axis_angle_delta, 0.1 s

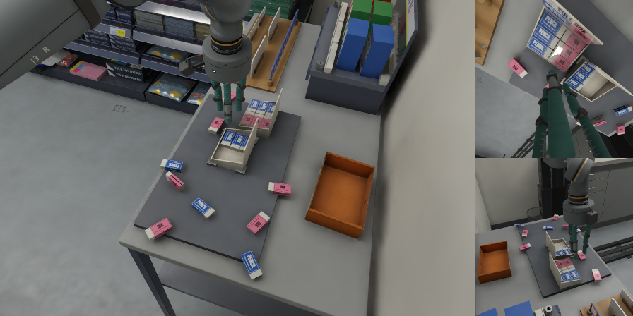R 697 -206 917, 11 0 -99, -23 -97 -2, 39. Camera 122 -396 1483, 60 17 -78, 31 -95 4

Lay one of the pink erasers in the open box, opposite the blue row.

position: 5.2 1.5 0.0; rotation: -0.33 -0.34 0.88 15.2; gripper: 4.4
